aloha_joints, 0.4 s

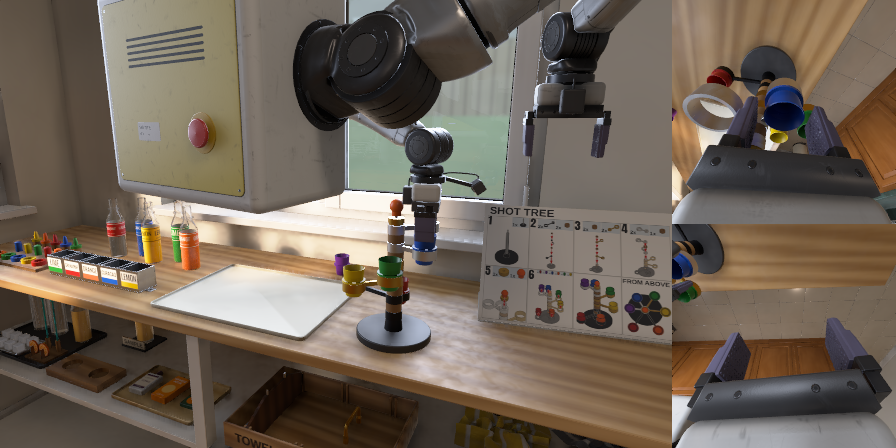R joints -21 125 15 124 114 -65 20, 398 -364 1238, 0 0 -100, 34 -94 0, 94. L joints 96 -5 -113 95 94 -66 29, 402 -125 1060, 0 0 -100, -93 -36 0, 60. Torso joints 563. Base. Camera -432 -508 1294, 78 58 -23, 59 -81 0
[1.670, -0.083, -1.980, 1.653, 1.641, -1.147, 0.498, 0.64, -0.372, 2.189, 0.267, 2.161, 1.985, -1.133, 0.350, 1.00, 0.563, 0.000, 0.000, 0.000]

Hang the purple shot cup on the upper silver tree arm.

[1.749, 0.023, -1.928, 1.648, 1.719, -1.176, 0.448, 0.64, -0.368, 2.189, 0.269, 2.161, 1.988, -1.137, 0.348, 1.00, 0.561, 0.000, 0.000, 0.000]
